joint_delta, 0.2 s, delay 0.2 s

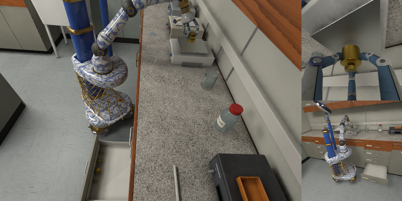R joints -62 34 -10 47 -12 74 -24, 467 490 893, 47 17 -87, 12 96 25, 45, tips 0 -33 146, 26 16 146, -24 14 146. Torso joints 342. Camera 987 -502 1402, -42 51 -75, 71 70 8

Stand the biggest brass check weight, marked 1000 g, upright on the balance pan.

R510547504432504514490485t500527489i465480477m533483478
